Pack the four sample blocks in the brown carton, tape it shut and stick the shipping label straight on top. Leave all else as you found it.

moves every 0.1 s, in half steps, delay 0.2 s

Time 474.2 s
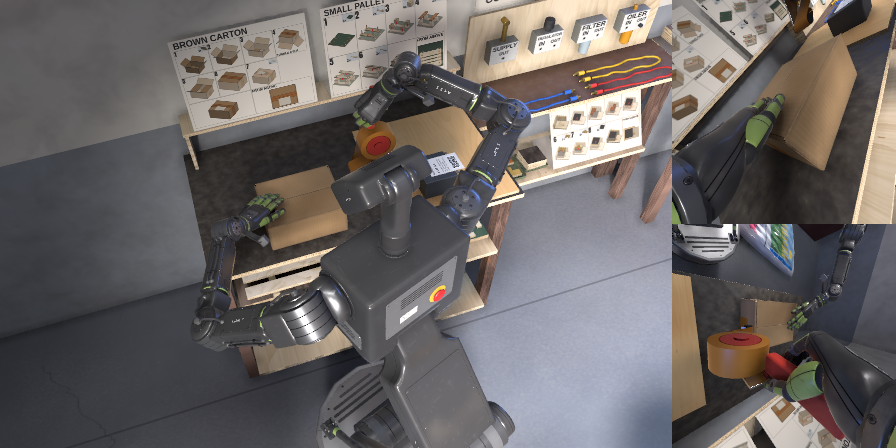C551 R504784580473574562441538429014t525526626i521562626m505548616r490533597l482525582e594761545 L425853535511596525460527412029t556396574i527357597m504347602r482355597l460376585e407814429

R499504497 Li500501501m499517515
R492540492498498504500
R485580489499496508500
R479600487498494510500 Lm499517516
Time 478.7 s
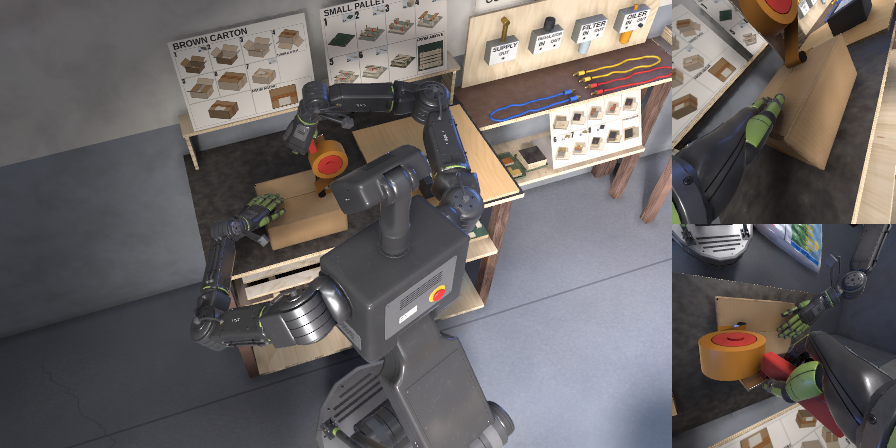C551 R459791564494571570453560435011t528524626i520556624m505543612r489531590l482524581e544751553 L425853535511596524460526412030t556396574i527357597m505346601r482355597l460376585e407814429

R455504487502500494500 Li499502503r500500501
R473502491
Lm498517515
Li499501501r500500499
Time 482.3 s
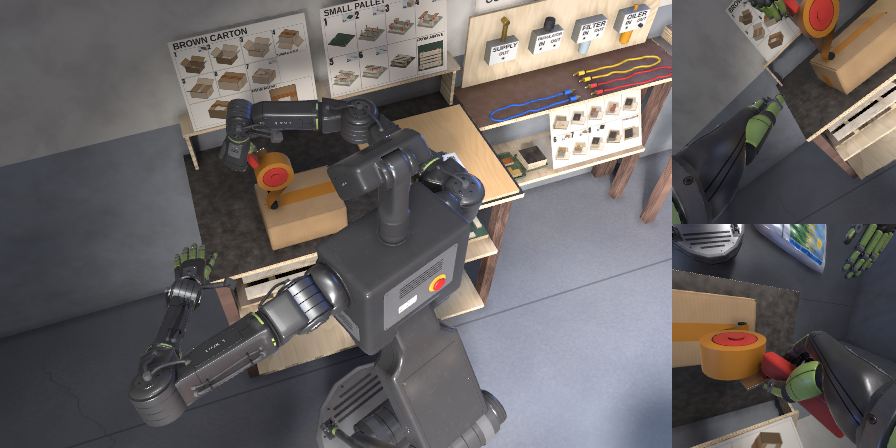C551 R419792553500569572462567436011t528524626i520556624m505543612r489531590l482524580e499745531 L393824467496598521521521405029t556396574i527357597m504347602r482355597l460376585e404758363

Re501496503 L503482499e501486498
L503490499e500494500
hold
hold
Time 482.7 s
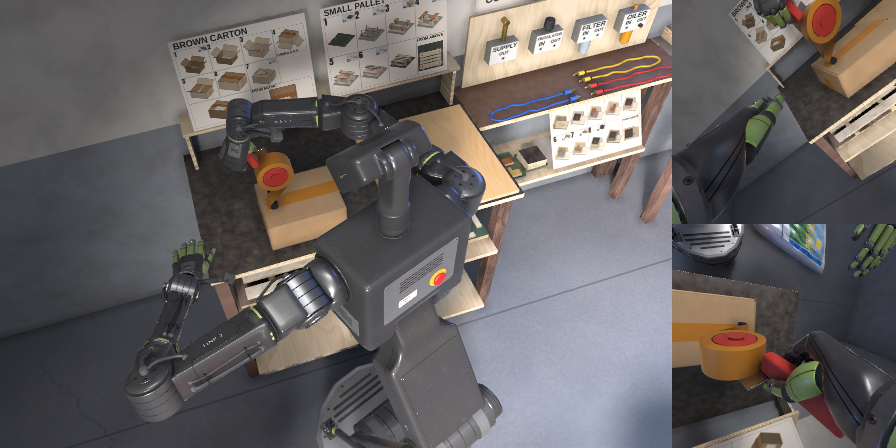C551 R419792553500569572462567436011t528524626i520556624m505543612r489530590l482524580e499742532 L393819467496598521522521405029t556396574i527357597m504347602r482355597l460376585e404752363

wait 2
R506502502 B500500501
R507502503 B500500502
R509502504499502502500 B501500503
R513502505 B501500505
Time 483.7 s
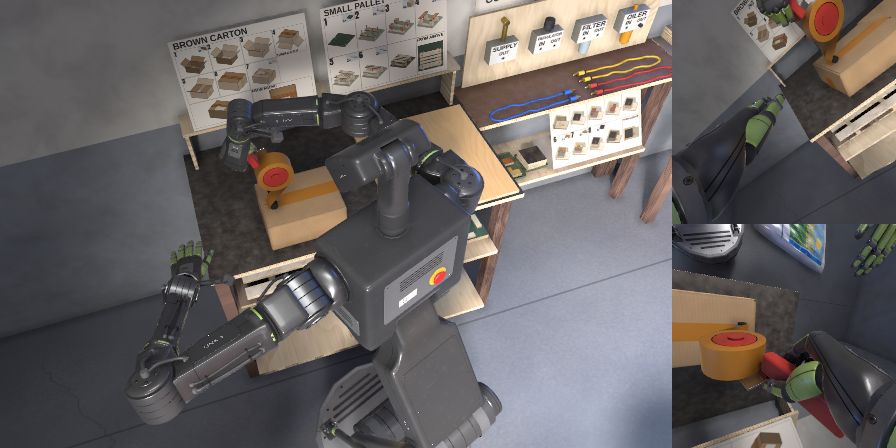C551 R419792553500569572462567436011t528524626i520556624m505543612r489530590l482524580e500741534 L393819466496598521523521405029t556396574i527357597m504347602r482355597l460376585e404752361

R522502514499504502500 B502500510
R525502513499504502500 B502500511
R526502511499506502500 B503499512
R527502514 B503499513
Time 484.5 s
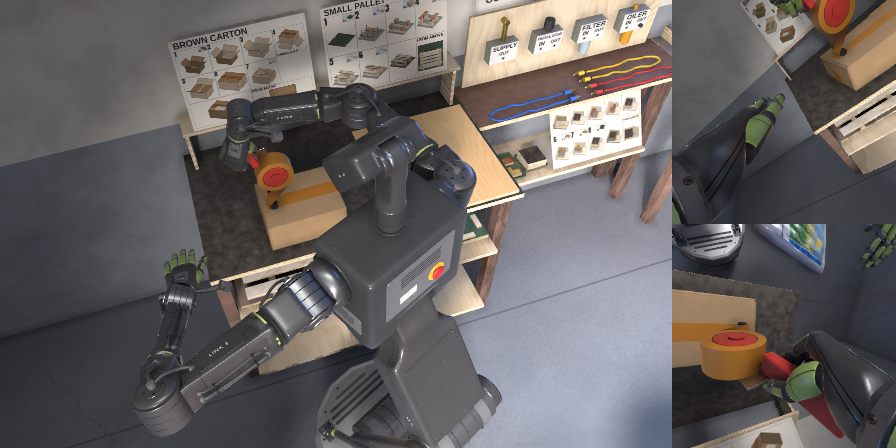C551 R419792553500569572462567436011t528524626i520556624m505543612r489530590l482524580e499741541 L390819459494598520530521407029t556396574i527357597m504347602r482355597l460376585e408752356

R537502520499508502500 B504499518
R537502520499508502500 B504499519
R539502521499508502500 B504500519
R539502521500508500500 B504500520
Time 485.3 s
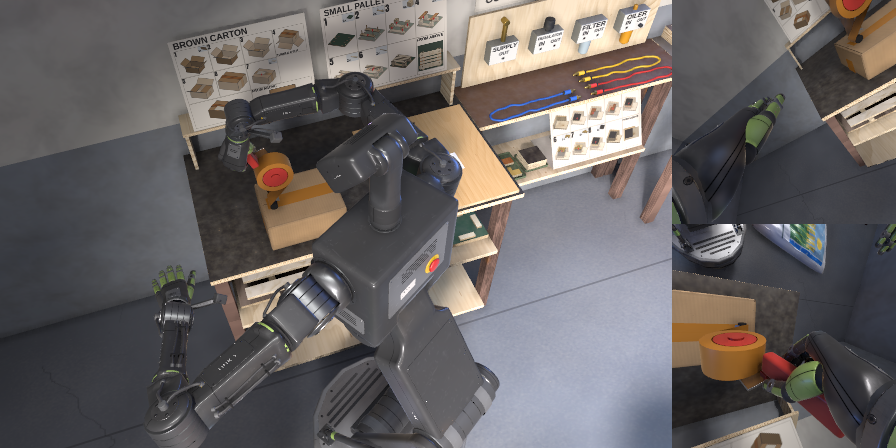C551 R418792552500569572462567436011t528524626i520556624m505543612r489530590l482524580e497740551 L386819447492598520540521411029t556396574i527357597m504347602r482355597l460376585e416752347

R544502523499510502500 B505499523
R546502524499510502500 B505500523
R546502524499510502500 B505500524
R547502527500510500500 B505499524
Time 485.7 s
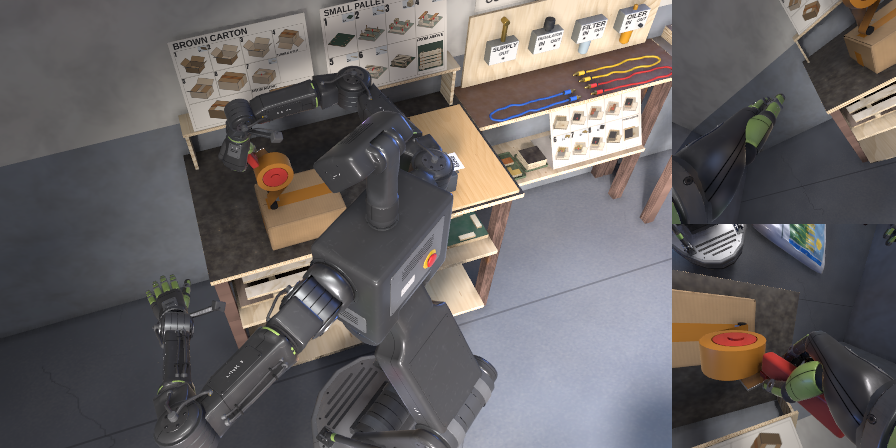C551 R418792552499569572462567436011t528524626i520555624m505543612r489530590l482524580e496739556 L385819440491598519546521414029t556396574i527357597m504347602r482355597l460376585e421752342

R547502527500510500500 B505499525
R549502527499510502500 B505499525
R549502527499512502500 B505499525
R549502527499512502500 B505499525
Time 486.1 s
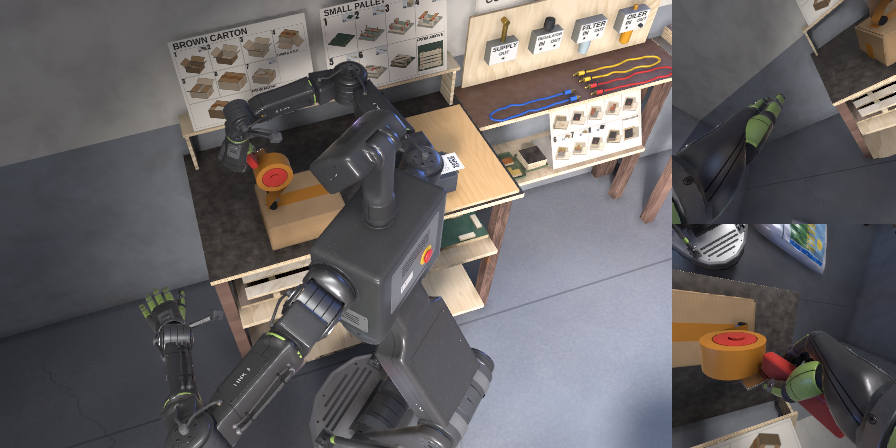C551 R418792552499569572462567436011t528524626i520556624m505543612r489530589l482524580e494739561 L383819432489598518552521417029t556396574i527357597m504347602r482355597l460376585e427752337

R549502527499510502500e543494521 B505500525
R549502527500510500500e543496521 B505500525
R548502525500510500500e543500521 B505499525
R547502527499510502500 B505499525
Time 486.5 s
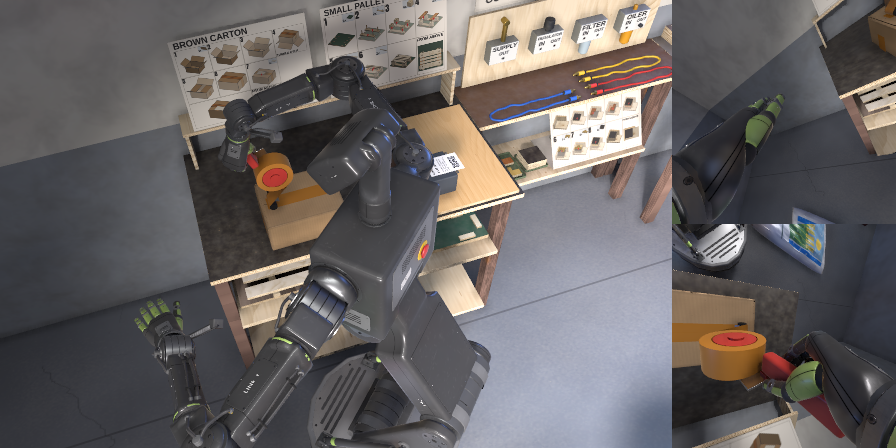C551 R418792552499569572462567436011t528524626i520555624m505543612r489530589l482524580e492738566 L383819424488598517558521422029t556396574i527357597m504347602r482355597l460376585e434752332

R549502527499510502500 B505499525
R549502527499512502500 B505499525
R547502527499512502500 B505499525
R545502526499510502500 B505499524
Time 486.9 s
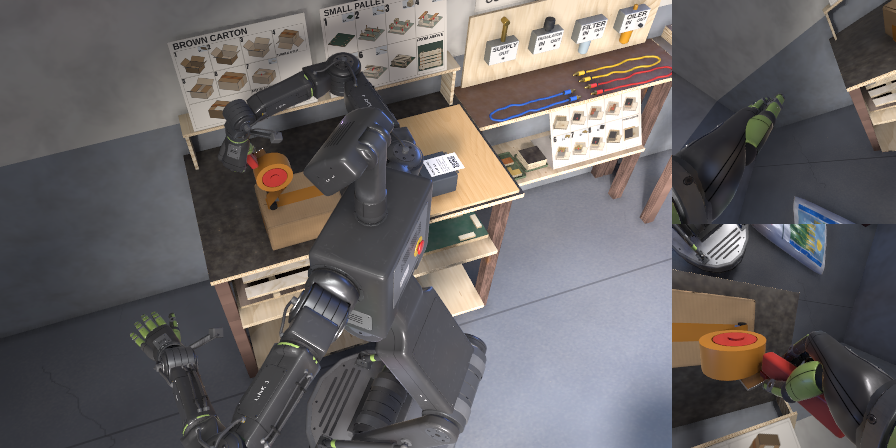C551 R418792552499569572462567436011t528524626i520555624m505543612r489530589l482524580e489739570 L383819415487598516564521426029t556396574i527357597m504347602r482355597l460376585e441752328

R545502526500510500500 B505499524
R545502526500510500500 B505500523
R544502525499510502500 B505500523
R543502523499510502500 B505499522
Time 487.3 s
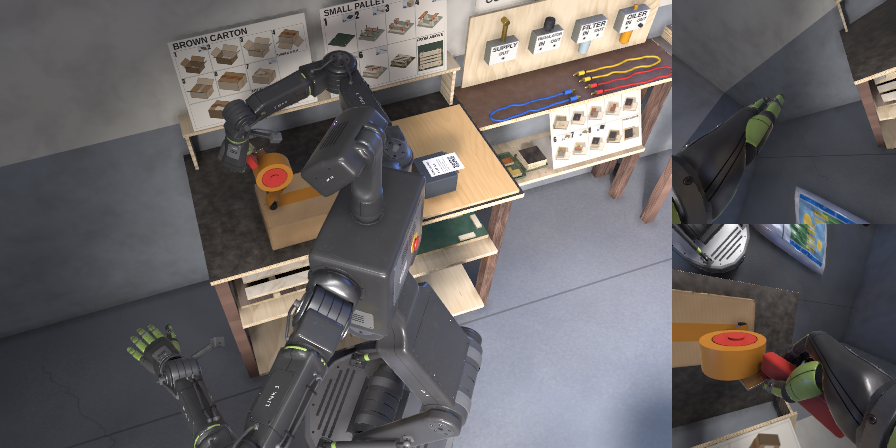C551 R418792552499569572463567436011t528524626i520556624m505543612r489530589l482524580e487739574 L384819407486598515569521431029t556396574i527357597m504347602r482355597l460376585e448752325

R543502523499510502500 B505499522
R542502524499508502500 B504499521
R540502524499508502500 B504499521
R538502523499508502500 B504499520
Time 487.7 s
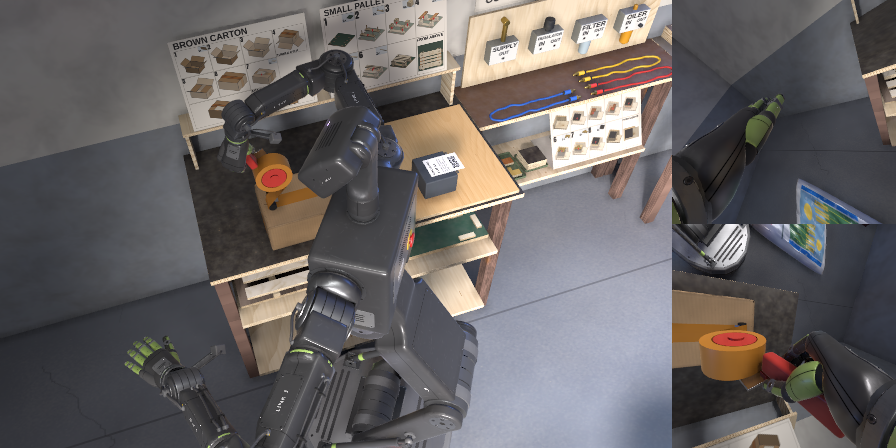C551 R418792552499569572462567436011t528524626i520555624m505543612r489530589l482524580e484741577 L385819400485598514574521436029t556396574i527357597m504347602r482355597l460376585e454752322

R538502523499508502500 B504500519
R534502521500508500500 B504500518
R533502519502508501500 B504499518
R533502520501508503500 B504499517
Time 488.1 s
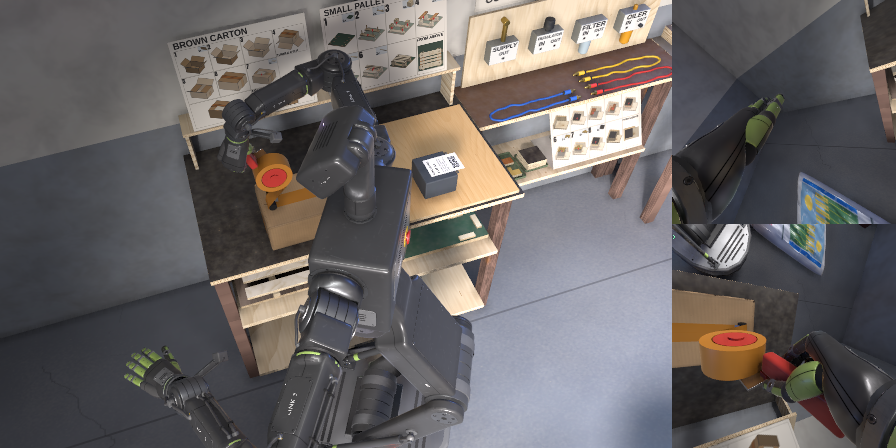C551 R418792552499569572463566435011t528524626i520555624m505543612r489530589l482524580e483742579 L386819395484598514577521440029t556396574i527357597m504347602r482355597l460376585e460753320

R533502520499508502500 B503500516
R529502519499506502500 B503500515
R528502516499506502500 B503499514
R526502515499506502500 B503499513
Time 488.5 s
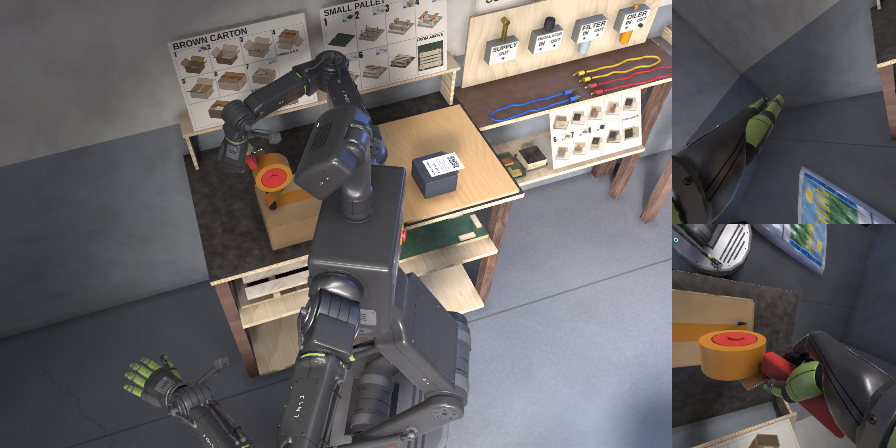C551 R417792551499569572463567436011t528524626i520555624m505543612r489530589l482524580e481743580 L387819389483598513580521444029t556396574i527357597m504347602r482355597l460376585e465753318

R522502514499506502500 B502500512
R521502513 B502500511
R519502510501504503500 B502500510
R518502510 B502500509
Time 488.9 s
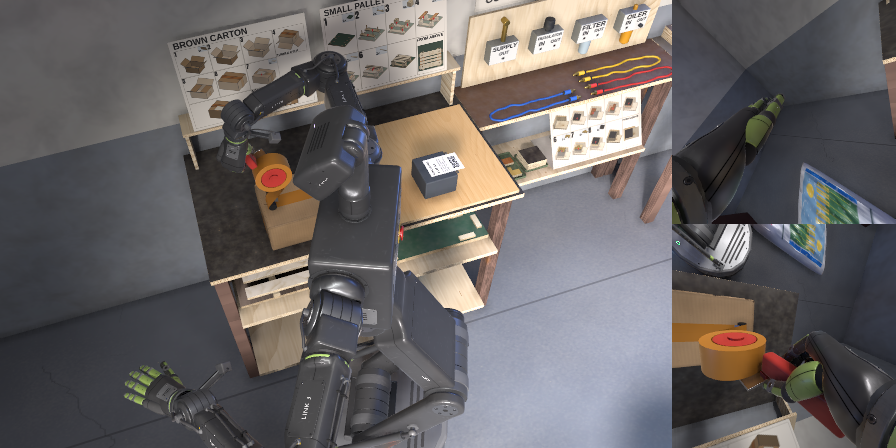C551 R417792551499569572463567435011t528524626i520555624m505543612r489530589l482524580e480745581 L389819385483598512582521447029t556396574i527357597m504347602r482355597l460376585e469753318

R515502511499504502500 B502500508
R513502510 B501499506
R512502507499502502500 B501499505
R510502507499502502500 B501500504
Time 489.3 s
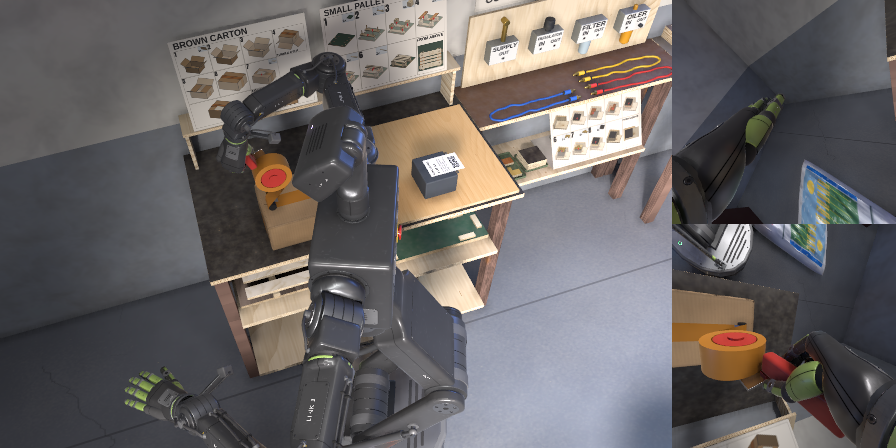C551 R417792551499569572463567436011t528524626i520555624m505543612r489530589l482524580e479746582 L390819382482598512584521450029t556396574i527357597m504347602r482355597l460376585e472753317

R508502506 B501500503
B500500502
hold
hold
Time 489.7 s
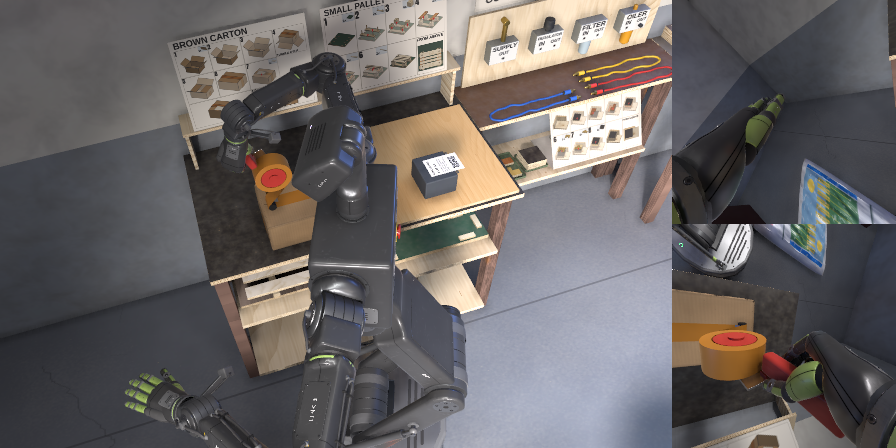C551 R417792551499569572463567435011t528524626i520555624m505543612r489530589l482524580e479746582 L390819381482598511584521451029t556396574i527357597m504347602r482355597l460376585e473753317

hold
hold
R488502497501500498500
R475508493502500496500
R463510491502500494500
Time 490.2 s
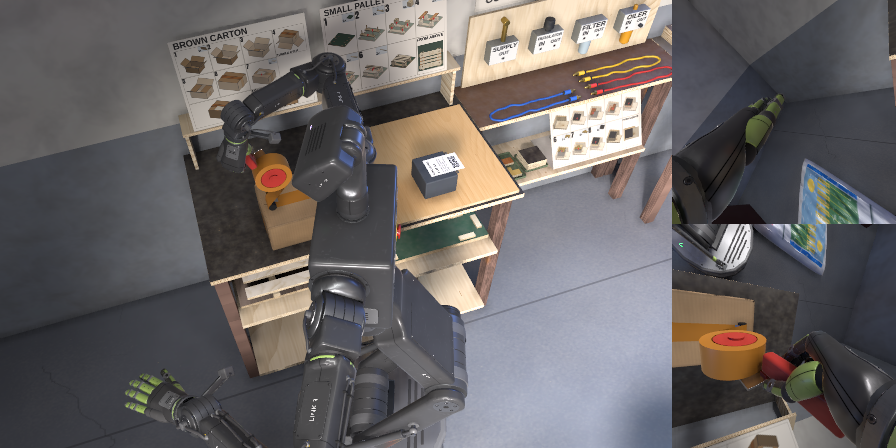C551 R417792551499569572463567436011t528524626i520555624m505543612r489530589l482524580e479746582 L390819381482598511584521451029t556396574i527357597m504347602r482355597l460376585e474753317

R455510487501500492500
R449516487504500486500
R446520488506500481500
R445526485508498477500
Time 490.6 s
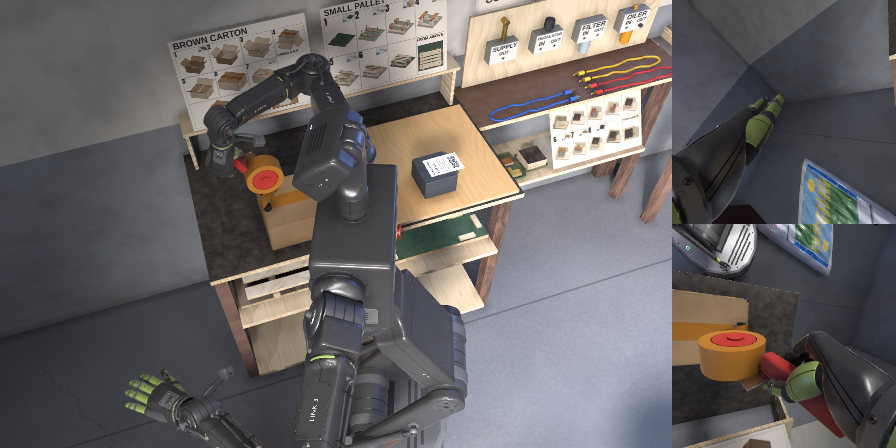C551 R409794549504568574468571437011t528523626i520555624m505543612r489530589l482524580e468744579 L390819381482598511584521451029t556396574i527357597m504347602r482355597l460376585e474753317

R446528484510498476500
R448532484511500474500
R448538484510500472500
R452542486511498470500
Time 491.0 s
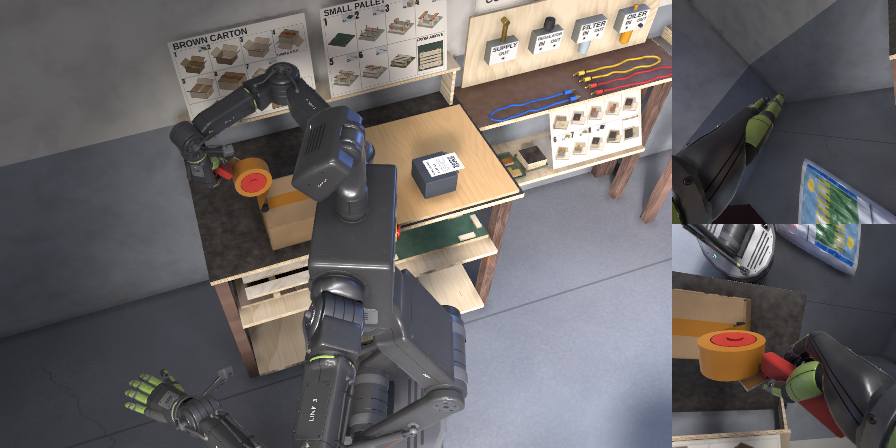C551 R397798545518560578485580442011t528523626i521555624m505543612r489530589l482524580e450744570 L390819381482598511584521451029t556396574i527357597m504347602r482355597l460376585e474753317

R456544486511498470500
R462548488510500472500
R465550490510500472500
R471550492509498473500
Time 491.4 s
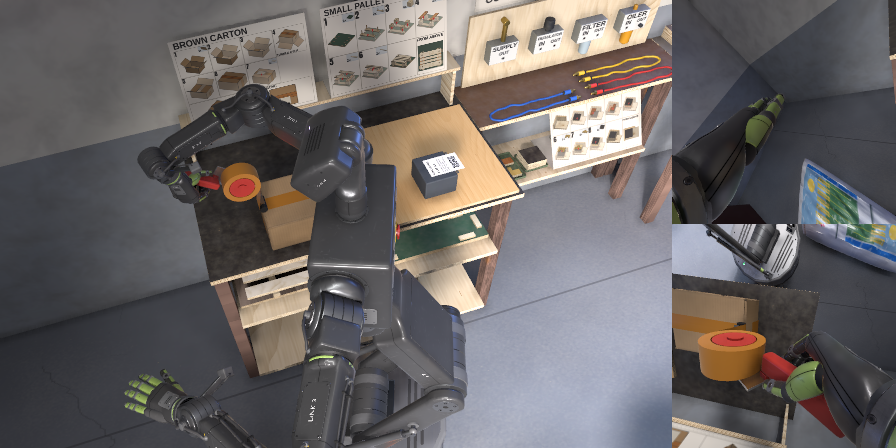C551 R387807542532546583507586449011t528523626i520555624m505543612r489530589l482524580e432748554 L390819381482598511584521451029t556396574i527357597m504347602r482355597l460376585e474752317

R478546495507498479500
R490528498504498491500
R497510501500498500500
hold
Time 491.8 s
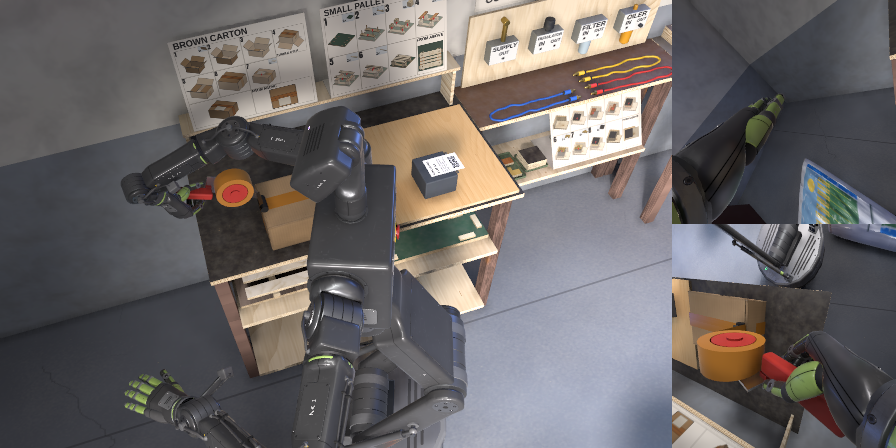C551 R382816541540533585525586455011t528523626i521555624m505543612r489530589l482524580e421757535 L390819381482598511584521451029t556396574i527357597m504347602r482355597l460376585e474752317

R503500503
hold
hold
R494490499497500512500
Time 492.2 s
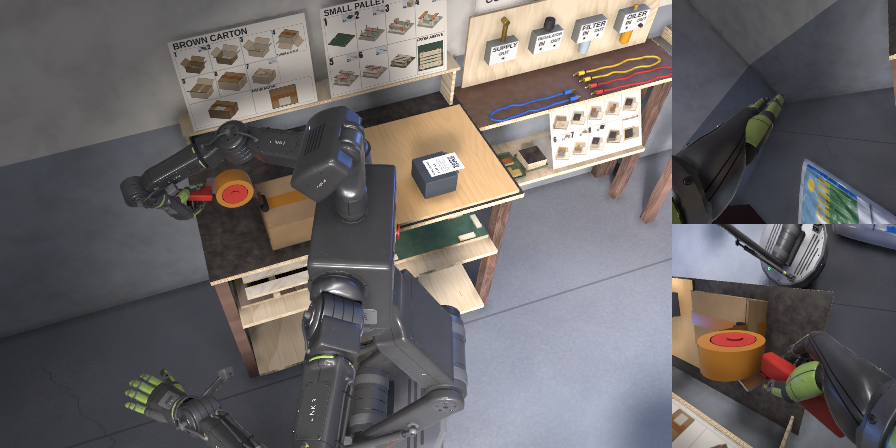C551 R382816541540532586526586456011t528523626i521555624m505543612r489530589l482524580e420759532 L390819381482598511584521451029t556396574i527357597m504347602r482355597l460376585e474752317

R488480497495500517500
R494486499493500521500
R506500502493500521500
R515510506
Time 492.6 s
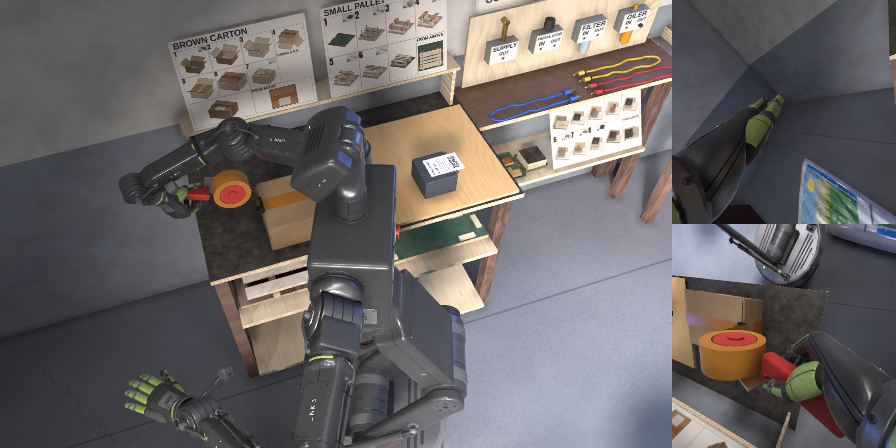C551 R380814540538536585521587454010t529524626i520556624m505543612r489530589l482524580e420757534 L390819381482598511584521451029t556396574i527357597m504347602r482355597l460376585e474752317

R517510507498500506500t485529492i500484494r499496493
R511508505t484527492m500493495r499496492
Rr499496491
Rt483526492i501483493
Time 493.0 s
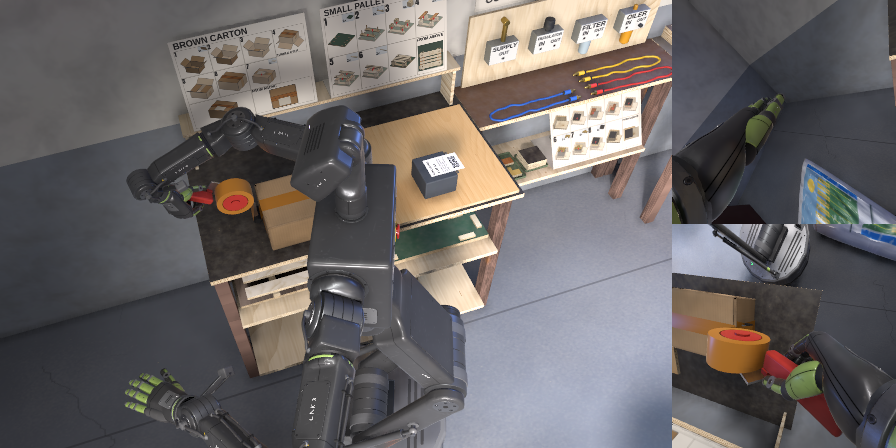C551 R382817541534541584513587452008t531528625i519559625m505544613r488529587l483523578e424756541 L390819381482598511584521451029t556396574i527357597m504347602r482355597l460376585e474752317

hold
hold
R504496502502500496500
R501498503495500491500
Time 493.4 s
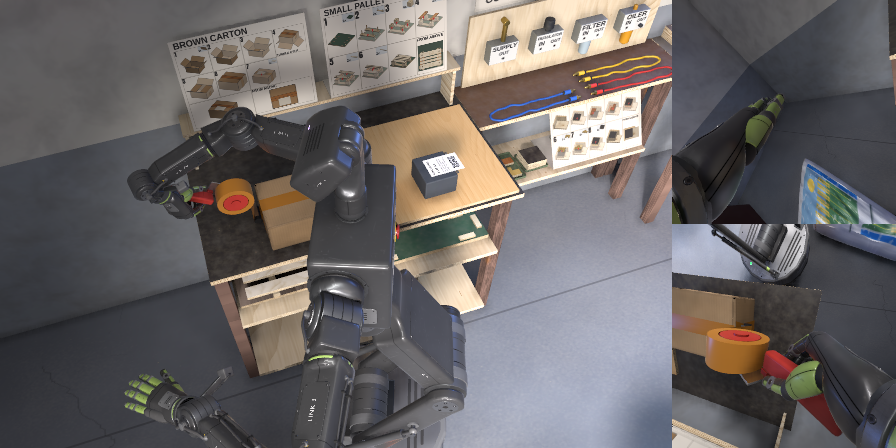C551 R382818541534541584513587452009t531528625i520558625m505544612r488529586l482522577e424756541 L390819381482598511584521451029t556396574i527357597m504347602r482355597l460376585e474752317

R496502505487496484500
R493502506484496480500
R495494502488496482500
R499486497496498485500
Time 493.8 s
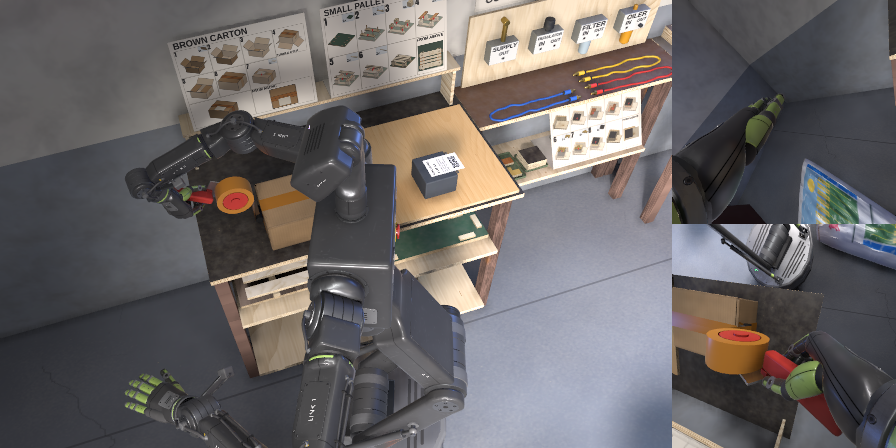C551 R381818541536544582520583447009t531527625i521558625m505544612r488529586l482522577e423757539 L390819381482598511584521451029t556396574i527357597m504347602r482355597l460376585e474752317

R501482494501498487500
R502484494
R505488498502500494500
hold
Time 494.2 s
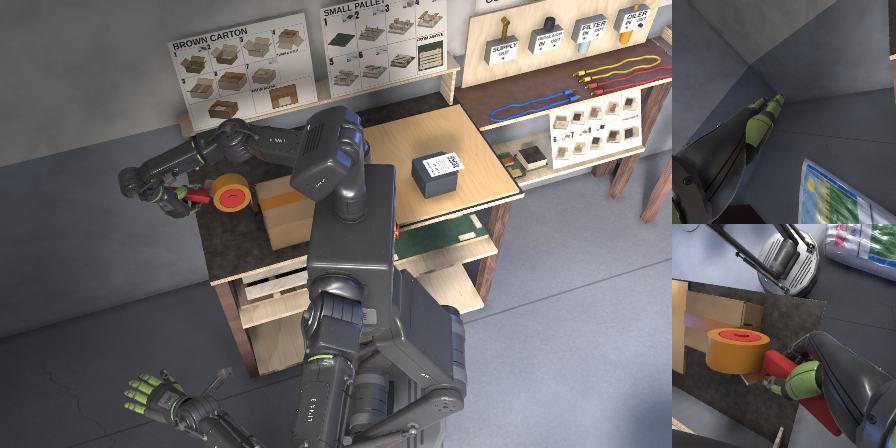C551 R379816540539544581528579445009t531527625i521559625m505544612r488529586l482522577e420758534 L390819381482598511584521451029t556396574i527357597m504347602r482355597l460376585e474752317

hold
hold
R507510505
R507522505
R507526505
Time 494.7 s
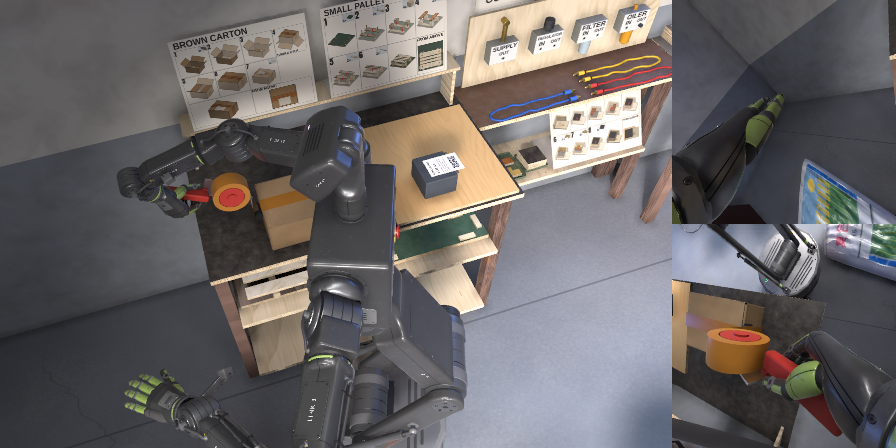C551 R379816540539543581528579445009t531527625i521559625m505544612r488529586l482522577e420758533 L390819381482598511584521451029t556396574i527357597m504347602r482355597l460376585e474752317

R506526507
R508526506
R508526506
R507526505
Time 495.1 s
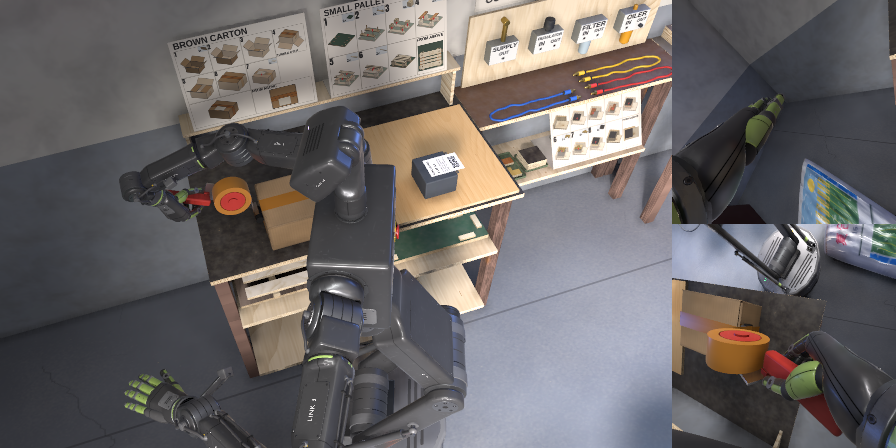C551 R379820540539543581528579445009t531527625i521559625m505544612r488529586l482522577e420761532 L390819381482598511584521451029t556396574i527357597m504347602r482355597l460376585e474752317

R508524506
R509514504
hold
hold
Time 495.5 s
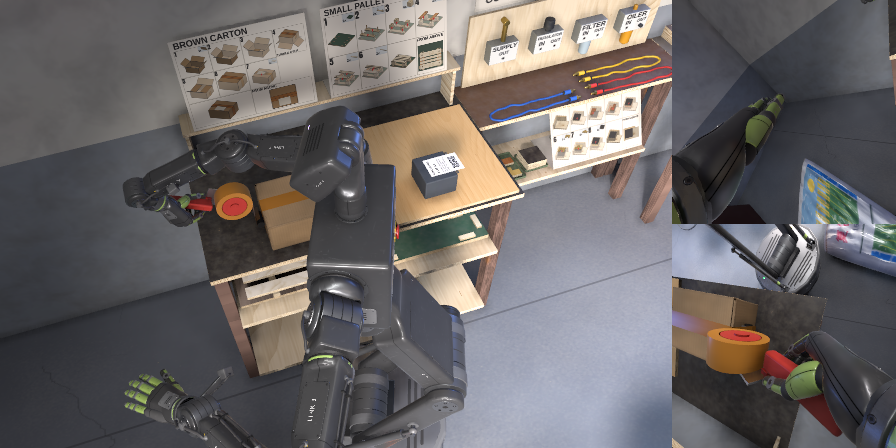C551 R379827541539543581528579445009t531528625i521559625m505544612r488529586l482522577e420765530 L390819381482598511584521451029t556396574i527357597m504347602r482355597l460376585e474752317

hold
R518484508500500504500
R533472510498500514500
R540464513497500518500e540452589
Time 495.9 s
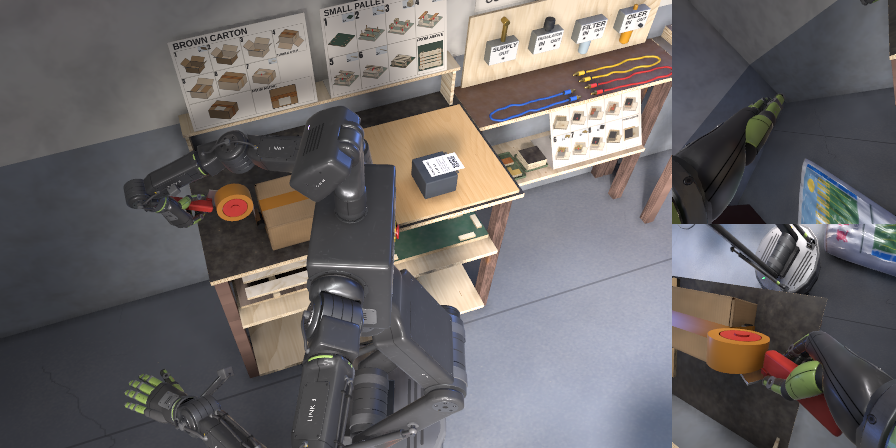C551 R380828541538544581527579445009t531528625i521559625m505544612r488529586l482522577e420765530 L390819381482598511584521451029t556396574i527357597m504347602r482355597l460376585e474752317

R547458513495500522500
R554450512493500527500
R559450514492500529500
R560452517492502529500
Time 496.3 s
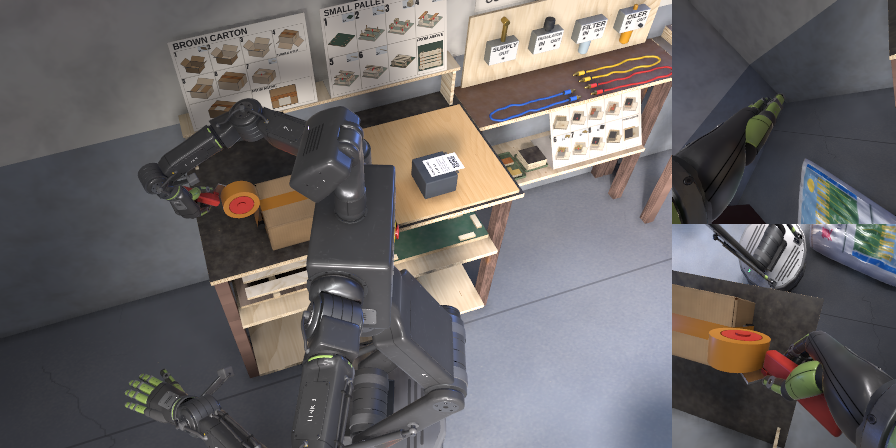C551 R387820543528553580511581442009t531528625i520559625m505544612r488529585l482522577e428755549 L390819381482598511584521451029t556396574i527357597m504347602r482355597l460376585e474752317

R559456519490502528500
R561462520491500527500
R538468512491502520500
R506476502495502511500
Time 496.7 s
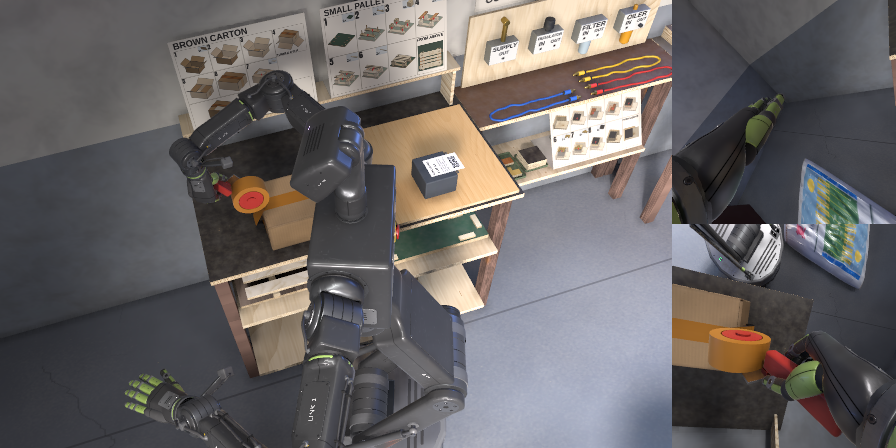C551 R397811545511565575490576436009t531528625i520560626m505544612r488528585l482522576e447748568 L390819381482598511584521451029t556396574i527357597m504347602r482355597l460376585e474752317

R475474492498500506500
R455466483
R472440488499500502500
R503408497498500504500
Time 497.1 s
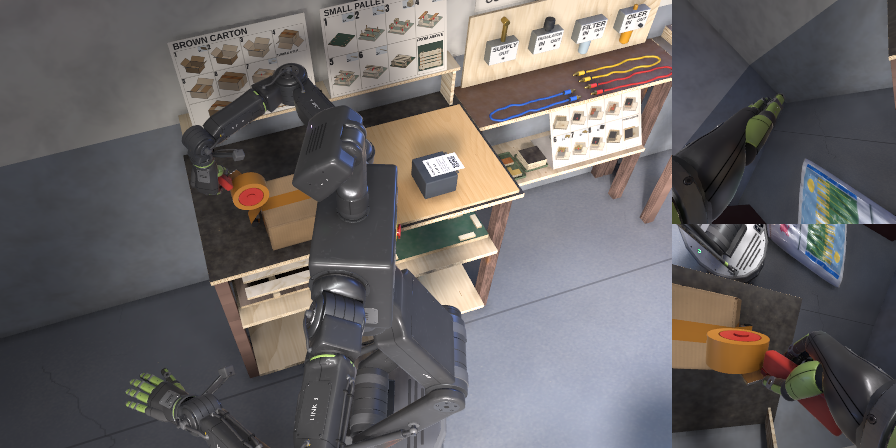C551 R396806545504569573481572433009t531528625i521559625m505544612r488529585l482522576e454747573 L390819381482598511584521451029t556396574i527357597m504347602r482355597l460376585e474753317

R525392507498500506500e532462516
R529392508497500507500e531464513
R519426506e517474505
R508470501e506492502
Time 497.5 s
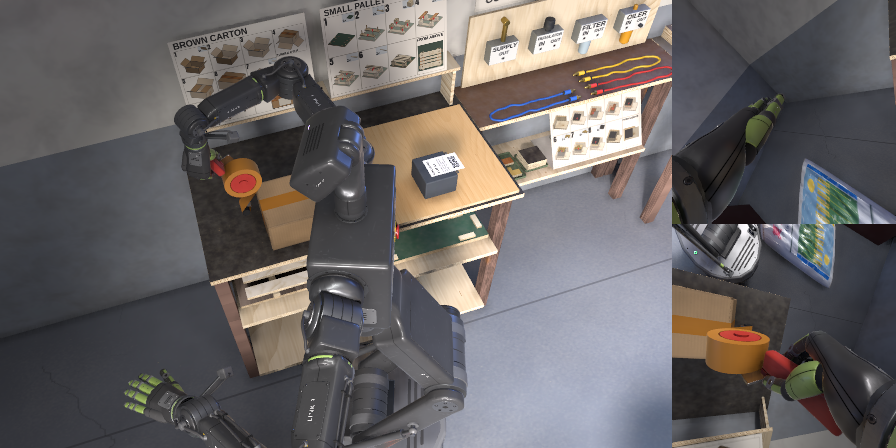C551 R396787545501570571478570432009t531528625i521559625m505544612r488529585l482522576e455741573 L390819381482598511584521451029t556396574i527357597m504347602r482355597l460376585e474752317

hold
hold
R501498498
hold
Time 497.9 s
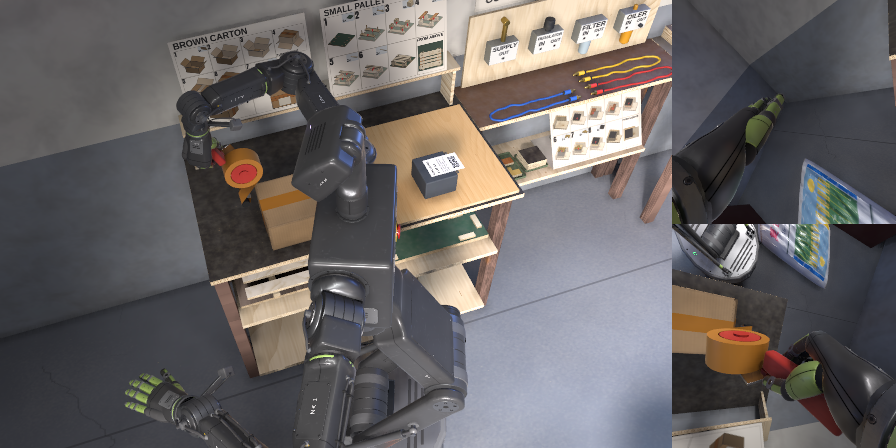C551 R397781545500570571477569432009t531527625i521559625m505544612r488529585l482522576e458738574 L390819381482598511584521451029t556396574i527357597m504347602r482355597l460376585e474753317

R504496500500500500500 B500500499
B499500494
B498500486
B496499476
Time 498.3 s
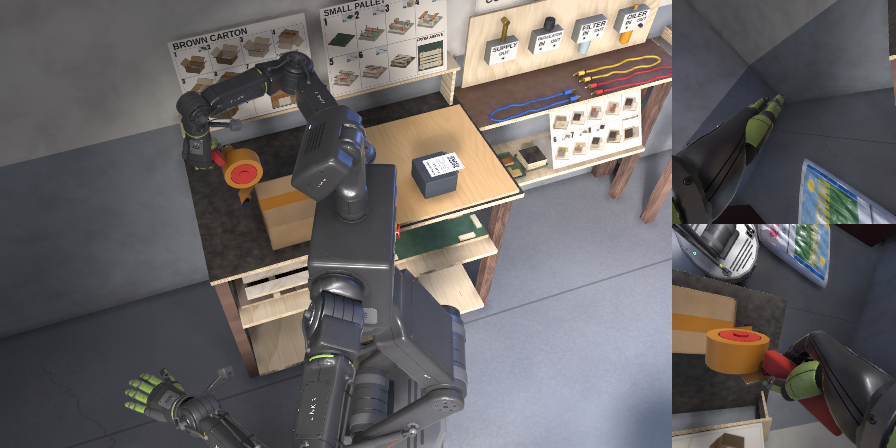C551 R398781546500570571476569432009t531527625i521559625m505544612r488529585l482522576e458738574 L390819381482598511584521450029t556396574i527357597m504347602r482355597l460376585e474752317

B494499468
B493499460
B492499452
B491499445
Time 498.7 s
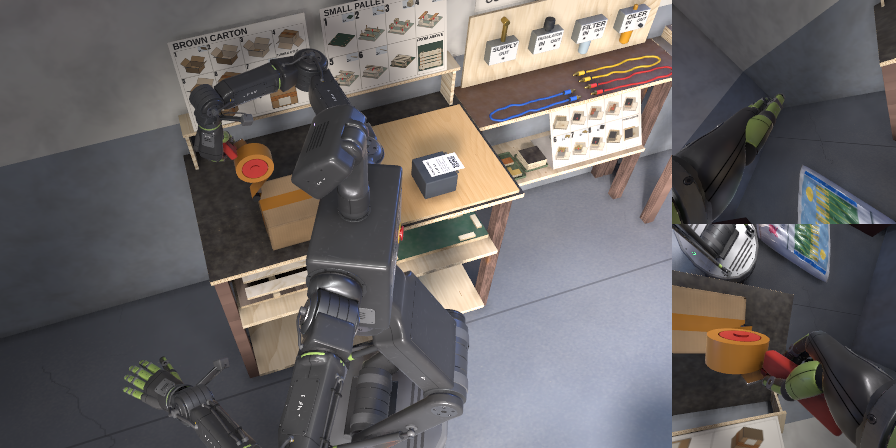C551 R407781553505570571471569434009t531527625i521559625m505544612r488529585l482522576e468739576 L387819390483598513580521444029t556396574i527357597m504347602r482355597l460376585e467752319

B490499439
B489499434
B488498429
B487498425
